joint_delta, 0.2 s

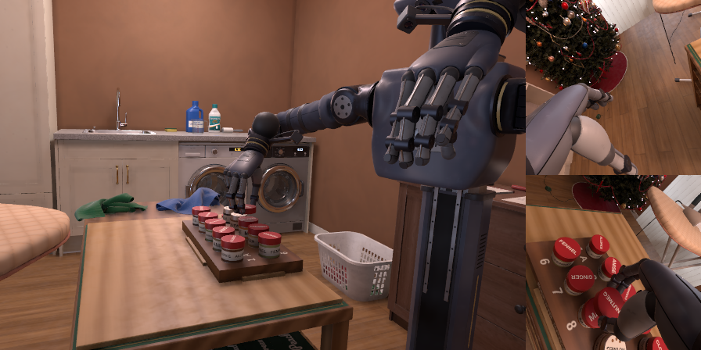R joints -9 76 -1 139 54 -61 34, 397 -279 114, 1 2 -100, 95 31 1, 41, tips 15 19 124, 24 75 125, 5 75 125, -10 42 56, -22 41 51. L joints 87 53 -62 112 66 -93 53, 544 225 302, 0 0 -100, -100 0 0, 96, tips 15 12 123, 21 -106 124, 4 -106 125, -13 -107 122, -28 -104 102. Torso joints 632. Base. Camera 956 428 334, -64 -75 -16, -76 65 4

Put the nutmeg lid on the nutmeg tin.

R336469671496525505436486t504543483i498476493m500477492r500500500l501499501 L500500500502499499501500 B500500500
